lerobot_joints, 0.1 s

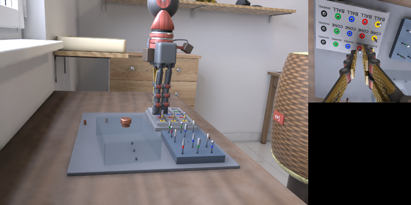R joints -2 25 35 95 0 25 -24, 550 18 63, -1 0 -100, -44 90 1, 13. Torso joints 254. Camera 546 726 251, 2 -97 -24, -100 -4 6
{"j1.pos": -1.8, "j2.pos": 25.2, "j3.pos": 35.0, "j4.pos": 95.3, "j5.pos": 0.3, "j6.pos": 25.0, "j7.pos": -24.4, "grip.pos": 10, "t1.pos": 254.2}

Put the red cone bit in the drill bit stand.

{"j1.pos": -1.8, "j2.pos": 24.8, "j3.pos": 34.9, "j4.pos": 95.5, "j5.pos": 0.3, "j6.pos": 25.3, "j7.pos": -24.4, "grip.pos": 10, "t1.pos": 254.2}
